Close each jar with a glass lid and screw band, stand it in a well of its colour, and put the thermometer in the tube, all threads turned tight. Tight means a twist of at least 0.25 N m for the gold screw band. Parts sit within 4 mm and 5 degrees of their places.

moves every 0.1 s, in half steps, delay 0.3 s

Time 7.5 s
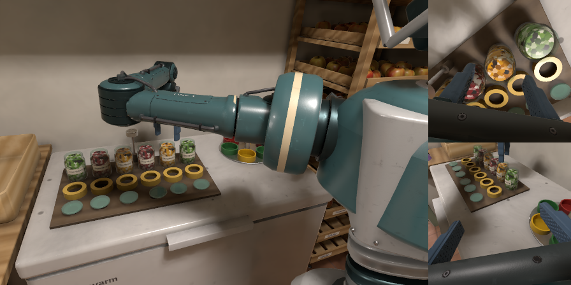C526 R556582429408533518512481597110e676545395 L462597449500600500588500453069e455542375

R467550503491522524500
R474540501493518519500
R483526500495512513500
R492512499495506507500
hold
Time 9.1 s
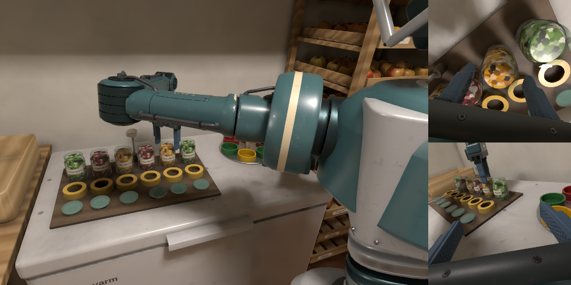C526 R545597430408511539539500592110e665566396 L462606448500600500588500453069e455541374

L500510500
hold
hold
L500500500500500500460
L500500500500500500460
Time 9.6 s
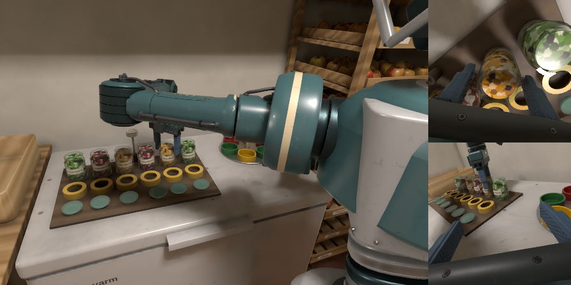C526 R545597430408511539539500592110e665566396 L462611448500600500588500453069e455542375

L500500500500500500460
L500500500500500500460
L500500500500500500490
L500500500500500500490
R497502501 L500496500500500500490
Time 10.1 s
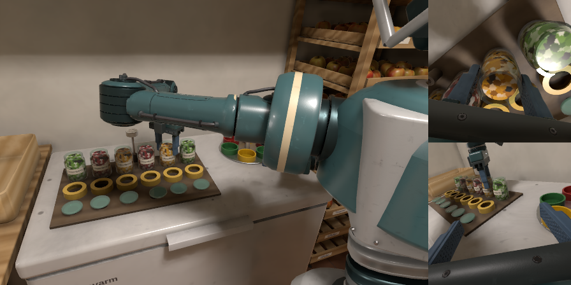C526 R545597430408511539539500592110e665566396 L462611448500600500588500453056e455542375

R487506508 L500482500
R474514514 L500464500
R458522521502500501500 L500438500
R448526528 L503416499502502501500
R442530530 L516408497502506501500
R441530530 L534414493500512500500
